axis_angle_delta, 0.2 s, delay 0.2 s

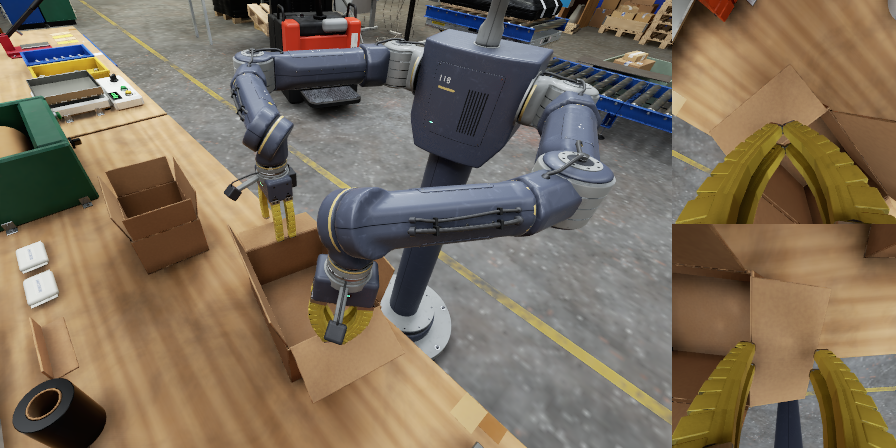R 636 -190 147, 2 3 -100, -41 -91 -3, 71. L 790 97 181, 12 -2 -99, 54 -83 8, 0. Camera 1030 255 696, -60 -42 -68, -60 80 4

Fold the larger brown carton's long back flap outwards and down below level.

right position: 0.0 -0.1 -1.0; rotation: -0.86 0.50 -0.05 1.7; gripper: 7.0
left position: -0.3 -8.5 3.5; rotation: -0.08 -0.31 -0.95 7.3; gripper: 0.0
